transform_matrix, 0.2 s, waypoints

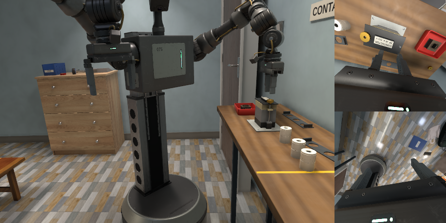R 447 -472 1065, 0 0 -100, 0 -100 0, 110. L 574 181 972, 0 0 -100, -78 63 0, 38. Base. Camera 1037 -747 1160, -76 60 -27, 63 78 -5
right matrix: 1.000 0.000 -0.001 0.447 0.000 -1.000 0.001 -0.472 -0.001 -0.001 -1.000 1.065; gripper: 0.110
left matrix: -0.629 -0.777 -0.001 0.574 -0.777 0.629 0.001 0.181 -0.001 0.001 -1.000 0.972; gripper: 0.038
base: 0.000 0.000 0.000

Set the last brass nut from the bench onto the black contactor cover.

right matrix: 1.000 0.000 0.000 0.448 0.000 -1.000 0.001 -0.472 0.000 -0.001 -1.000 1.064
left matrix: -0.480 -0.877 -0.001 0.545 -0.877 0.480 0.001 0.229 -0.001 0.001 -1.000 0.957
